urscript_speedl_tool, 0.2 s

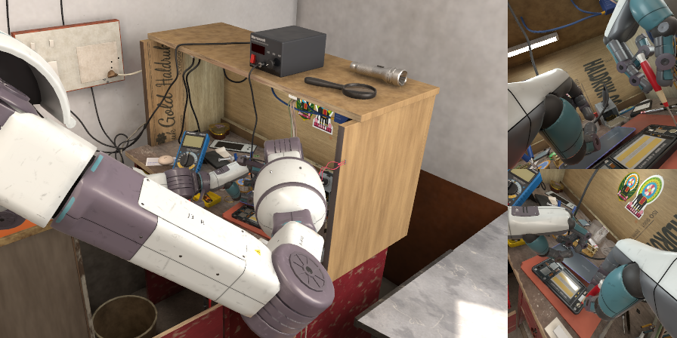R 82 732 1164, -5 100 6, 28 -5 96, 0, tips 21 44 153, 24 70 155, 9 56 79. L 44 764 1285, 73 65 21, -57 75 -34, 0, tips 24 -45 133, 27 -72 136, 9 -54 92. Base. Camera 1592, 1 47 88, 100 -3 0

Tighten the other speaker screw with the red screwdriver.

speedl(in_tool([0.004, -0.003, 0.011, 0.00, 0.00, 0.00]), a=5) # right
rq_move(255) # right
set_thumb([0.000, 0.000, 0.000]) # right
set_index([0.000, 0.000, 0.000]) # right
set_middle([0.000, 0.000, 0.000]) # right
speedl(in_tool([0.000, 0.000, 0.000, 0.00, 0.00, 0.00]), a=5) # left
rq_move(255) # left
set_thumb([0.000, 0.000, 0.000]) # left
set_index([0.000, 0.000, 0.000]) # left
set_middle([0.000, 0.000, 0.000]) # left
set_base([0.000, 0.000, 0.00])
